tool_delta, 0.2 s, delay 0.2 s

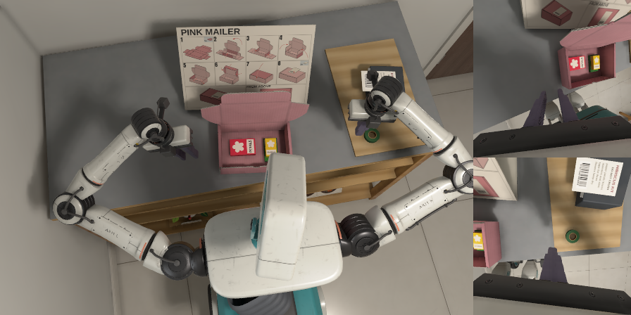R 383 1247 513, 0 100 -1, 100 0 -5, 0. L -140 1231 428, 31 95 2, 95 -31 4, 30. Base. Camera 1373, 0 95 32, 100 0 0

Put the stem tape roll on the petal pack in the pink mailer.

R500500500500500500540 L500500500 B500500500
